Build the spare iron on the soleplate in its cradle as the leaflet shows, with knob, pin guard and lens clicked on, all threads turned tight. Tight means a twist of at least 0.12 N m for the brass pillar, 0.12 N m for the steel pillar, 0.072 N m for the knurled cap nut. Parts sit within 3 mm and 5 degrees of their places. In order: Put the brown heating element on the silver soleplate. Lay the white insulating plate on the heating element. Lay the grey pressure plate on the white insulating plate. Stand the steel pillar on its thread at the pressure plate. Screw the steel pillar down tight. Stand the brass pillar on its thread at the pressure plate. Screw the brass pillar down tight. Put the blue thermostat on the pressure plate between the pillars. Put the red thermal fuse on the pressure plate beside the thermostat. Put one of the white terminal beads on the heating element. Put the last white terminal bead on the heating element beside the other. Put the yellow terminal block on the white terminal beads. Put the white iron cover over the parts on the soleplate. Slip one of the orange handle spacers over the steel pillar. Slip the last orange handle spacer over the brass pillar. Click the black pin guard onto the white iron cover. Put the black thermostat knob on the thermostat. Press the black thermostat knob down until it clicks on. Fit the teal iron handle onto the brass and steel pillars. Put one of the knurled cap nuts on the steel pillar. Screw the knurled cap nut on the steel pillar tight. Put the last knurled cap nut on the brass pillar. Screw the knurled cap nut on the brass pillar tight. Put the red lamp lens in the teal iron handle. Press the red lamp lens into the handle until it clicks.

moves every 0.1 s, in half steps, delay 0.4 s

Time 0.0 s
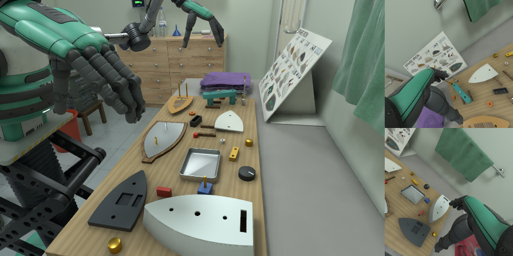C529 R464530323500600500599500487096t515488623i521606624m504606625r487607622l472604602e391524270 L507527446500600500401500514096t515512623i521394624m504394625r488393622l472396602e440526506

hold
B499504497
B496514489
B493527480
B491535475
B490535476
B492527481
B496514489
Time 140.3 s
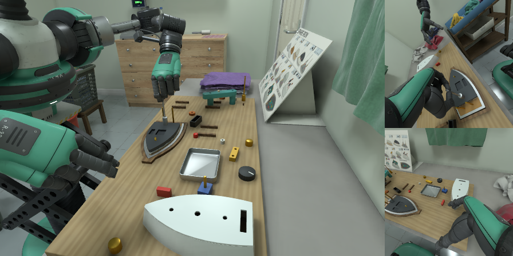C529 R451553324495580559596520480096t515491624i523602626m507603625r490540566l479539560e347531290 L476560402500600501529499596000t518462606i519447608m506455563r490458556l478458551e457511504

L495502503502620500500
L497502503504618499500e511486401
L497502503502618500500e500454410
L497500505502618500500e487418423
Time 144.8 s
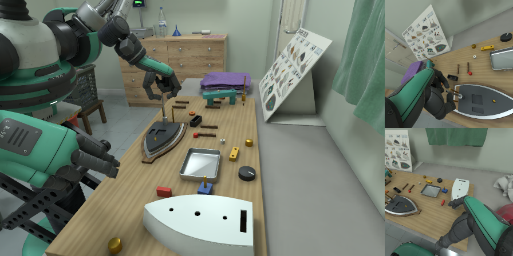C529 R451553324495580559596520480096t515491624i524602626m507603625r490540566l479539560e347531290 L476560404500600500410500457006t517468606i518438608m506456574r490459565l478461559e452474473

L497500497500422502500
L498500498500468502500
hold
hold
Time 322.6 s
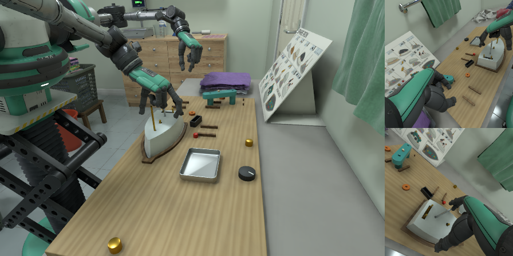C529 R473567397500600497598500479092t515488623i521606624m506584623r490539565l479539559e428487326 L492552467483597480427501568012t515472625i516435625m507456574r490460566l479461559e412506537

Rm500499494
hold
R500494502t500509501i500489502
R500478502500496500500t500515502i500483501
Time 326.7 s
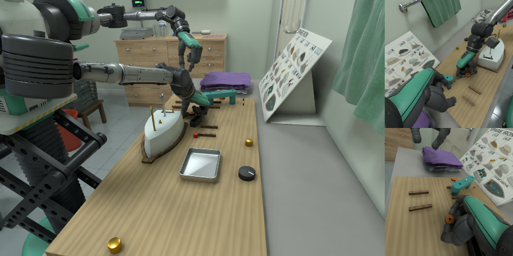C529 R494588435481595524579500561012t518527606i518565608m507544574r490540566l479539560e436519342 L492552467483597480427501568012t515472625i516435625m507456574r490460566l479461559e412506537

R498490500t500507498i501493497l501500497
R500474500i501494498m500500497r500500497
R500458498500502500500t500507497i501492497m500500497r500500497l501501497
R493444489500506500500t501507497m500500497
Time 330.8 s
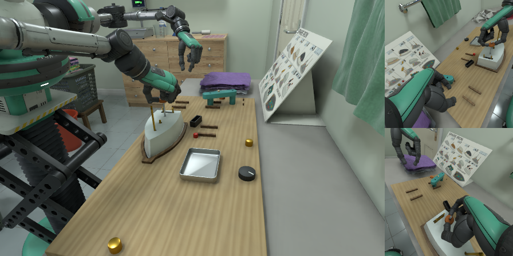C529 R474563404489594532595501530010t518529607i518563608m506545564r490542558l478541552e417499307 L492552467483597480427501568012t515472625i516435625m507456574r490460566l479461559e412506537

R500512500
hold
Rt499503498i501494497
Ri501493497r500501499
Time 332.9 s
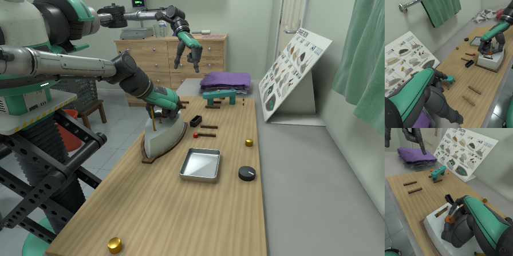C529 R474574405489594532595500530010t518529606i518563608m507545563r490543556l478542551e418505308 L492552467483597480427501568071t515512623i515397625m507456574r490460566l479461559e412506537

R500490500t500497500i500502500 L556542504498440500500t500488484i500510485
R500476500t499494500i499506500m500500502r500499501l500499501 L556542504498436498500t500490486i500511484
R500462500t499496500m500499506r500500503l500500503 L556542504500434498500t501489491i501510489
R498452500t499498500i499504499r500498506l500499504 L556542502500436498500t500496496i501508495e542524478
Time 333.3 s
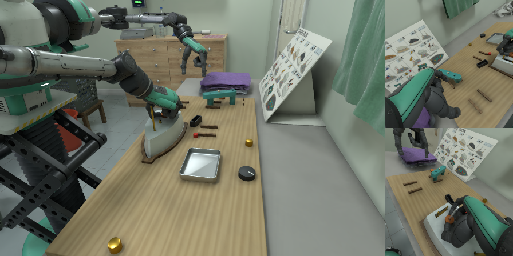C529 R474574405489594532595501530011t518528606i518565608m507545563r490543556l478542551e418505308 L500558467487596476412500548049t516496623i515409626m507456574r490460566l479461559e414508537

R498450500m500500506r500499503l502497504 L556542502498438498500t500497499i500503499
R498448500m500500506r500497504l501498505 L552538503498446498500t500499499i500502499
R499448496500502502500r500498504e491470496 L546536502500454498500t500491498i501508497m500500498r500499498l500500498
R493452477503506503500e476472483 L537528502500464498500t500497500i500502500m499500500r500500501l500501500
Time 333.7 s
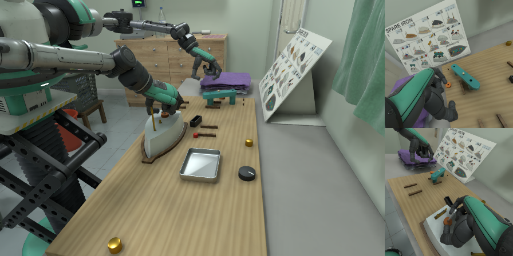C529 R475569404490594532595500530019t517523606i517570608m507544565r490542557l477541552e418503307 L513567468499596471400500504028t516483608i516423609m507456574r490460566l479461559e420513534

R486458456505508505500l501500502 L527520500500474500500t501495499i501506499m500500499r500500499l500500499
R478474429506512507500m500500501r500501502 L514510499502486500500t500503501i499497502m500500501r500500501l500500501
R474490410506516507500 L504502499
R469500400506518509500 Lt500503501
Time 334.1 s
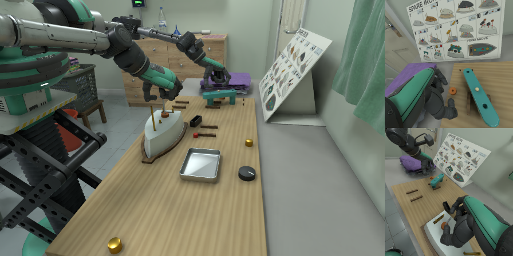C529 R474559404489594532596501529019t517523606i517571607m507544573r490540563l478539558e416497307 L524576468511595471406500465021t516479606i517428607m507456574r490460565l479461559e430519528

R469502398508518510500
R469502398508520510500
R469500396508520508500e399518469
R467500397508520508500
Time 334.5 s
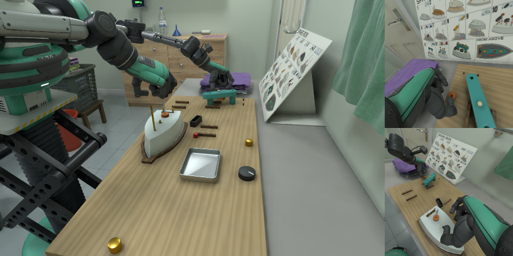C529 R470553390489592537598504520019t517523606i517571607m507544574r490540566l479539560e403496297 L528579469514595473411500454019t516477606i517430607m506456574r490460565l479461559e433522525

R469500396510520508500
R469502398510520510500
R469500398508520508500
R469500400508518506500
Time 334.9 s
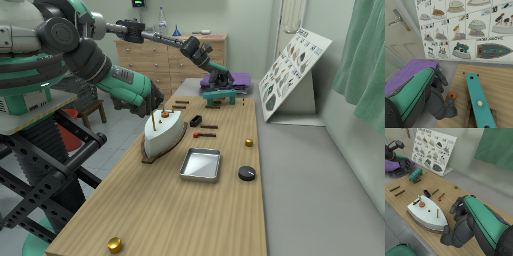C529 R464553369489589545599509506019t517523606i517571607m507544574r490540566l479539560e381501288 L528579469514595473411500454020t517478607i517429608m506456574r490460566l479461559e433522525

R471500406510516506500
R473500418507514505500
R478500431505510503500
R484500448505506503500
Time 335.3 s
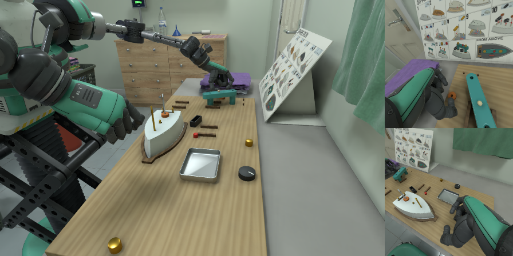C529 R458553350491585552599515493019t517523606i517571607m507544574r490540566l479539560e360507286 L528578469514595473411500454020t517478607i517429608m506456574r490460566l479461559e433522525

R488500464503504503500
R494500481
R499498494500502500500
R500498500
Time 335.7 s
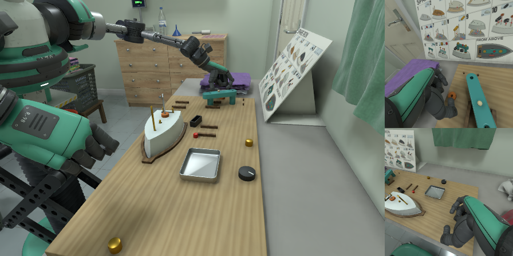C529 R452552329495581558597519482019t517523606i517571607m507544574r490540566l479539560e347510289 L528578469514595473411500454020t517478607i517429608m506456574r490460566l479461559e433522525

hold
L500502500
L500514498
L497526497
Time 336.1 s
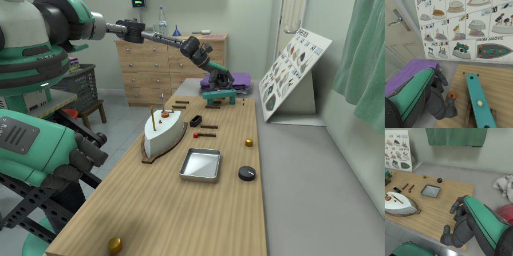C529 R451552324495580560596520480019t517523606i517571607m507544574r490540566l479539560e345510289 L528578469514595473411501454020t517478607i517429608m506456574r490460566l479461559e433522525

L498532498498500500500
L498532500
L500526500
L500520500
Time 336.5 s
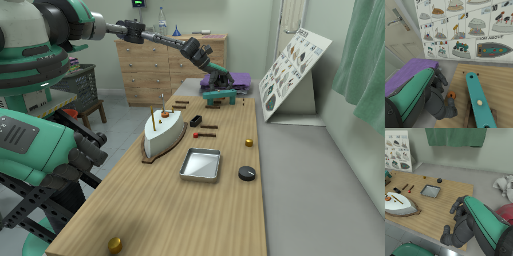C529 R451552324495580560596520480019t517523606i517571607m507544574r490540566l479539560e345510289 L528580468514595473411501454020t517478607i517429608m506456574r490460566l479461559e433522525

R500500500
hold
hold
hold
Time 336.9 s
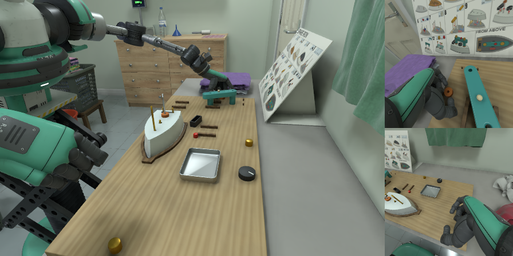C529 R451552324495580560596520480019t517523606i517571607m507544574r490540566l479539560e345510289 L528586468514595472411500454020t517478607i517429608m506456574r490460566l479461559e434524524

Lt500499500
Lt501495500i501505500
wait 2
Li500505500
Lt500498500i500505500
Li500505500
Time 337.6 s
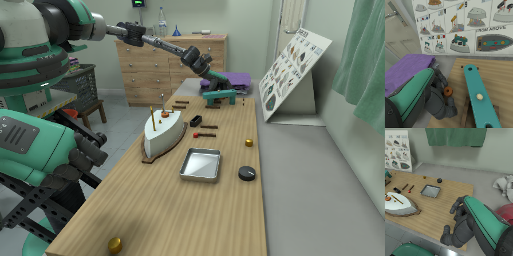C529 R451552324495580560596520480019t517523606i517571607m507544574r490540566l479539560e345510289 L528587468514595472411500454017t517476606i517431608m506456574r490460566l479461559e434525524

Li500502500
Li500502499
L500496500t500495498i501505497m500500497r500500497l500500498
L500490500t500493497i501507496l501500497
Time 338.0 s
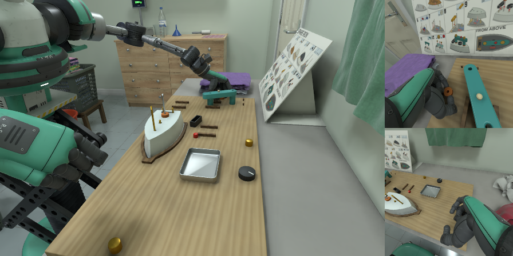C529 R451552324495580560596520480019t517523606i517571607m507544574r490540566l479539560e345510289 L528587468514595472411500454012t518473606i518436608m506456574r490460566l479461559e434525524

L502474500m500500497
L500460500t500495499i501507498m500500497r500500497l501499498
L494446493t500498499i501505498m500500497l500500498
L488438482t499498499m500500497r500500497l500500498
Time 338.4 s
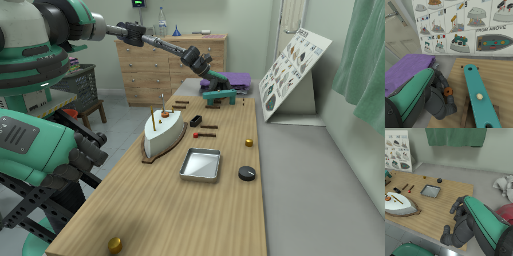C529 R451552324495580560596520480019t517523606i517571607m507544574r490540566l479539560e345510289 L528587468514595472411500454010t518472606i518437608m506456572r490460564l479461558e434525524

L474440459i501505498m500500497r500500497l500500498e504482501
Re500506502 L459454435m500500497r499499498l500499498
L450466421
L446474416t500497498i501506497m500499498r499499499l500499498
